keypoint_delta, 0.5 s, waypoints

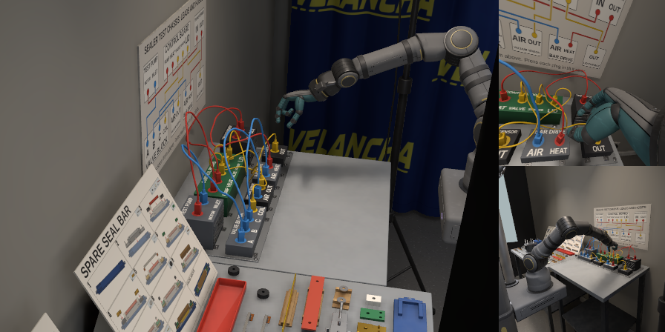R 126 796 1890, -37 86 -34, -77 -8 63, 15, tips 13 20 105, 13 59 105, 6 37 62. Base. Camera 969, 2 44 90, 100 -3 0

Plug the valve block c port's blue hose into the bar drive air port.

R400491482587522538580527496t500500500i500500500m500500499 B500500500
